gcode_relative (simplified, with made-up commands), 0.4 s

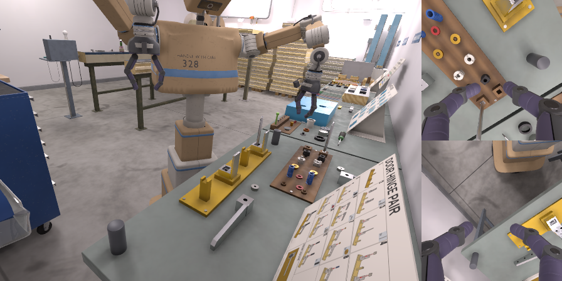R 358 -291 1147, 0 0 -100, 12 99 0, 50, tips 0 -34 146, 0 33 147. L 407 363 1039, -2 -2 -100, -100 1 2, 30, tips 0 23 146, 0 -23 146. Base. Camera 1127 -373 1311, -83 36 -42, 36 93 8

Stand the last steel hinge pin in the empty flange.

T1 G91 G1 X-0.1 Y0.4 Z0.1 A0.0 B0.0 C0.0 S49.7
T2 G91 G1 X41.9 Y86.0 Z-36.4 A0.5 B-0.4 C26.3 S30.5
